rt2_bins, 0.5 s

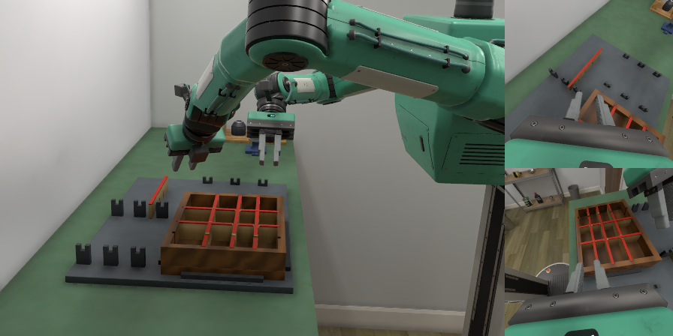R 428 -112 149, 3 77 -64, 100 -4 1, 21. L 612 -38 153, 29 -60 -74, -90 -43 -1, 27. Base. Camera 476 1136 510, -1 -96 -29, -100 0 4

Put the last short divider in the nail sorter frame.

0 127 124 125 128 128 128 207 169 61 99 138 131 63 193 128 128 128
